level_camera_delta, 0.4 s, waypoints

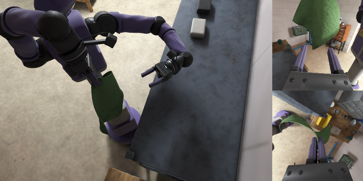R -162 446 245, 27 92 -28, 28 -36 -89, 2. L -21 632 340, -86 -6 -50, -51 8 86, 47. Camera 2189, -10 90 42, 99 11 0

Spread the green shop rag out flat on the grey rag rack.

R500501499500500500498 L480530508491485527500
